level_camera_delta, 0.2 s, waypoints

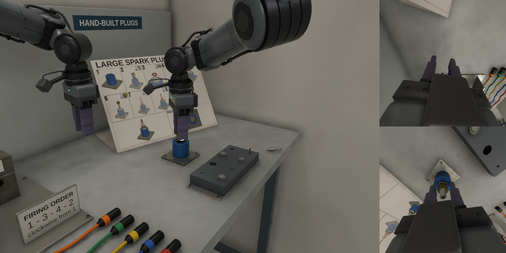R -23 306 749, 0 100 0, 28 0 -96, 35. L -281 275 697, 0 100 0, 69 0 -73, 33. Base. Camera 387, 0 36 93, 100 -1 0

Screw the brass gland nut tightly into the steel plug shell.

R500499500500482500505 L500500500 B500500500
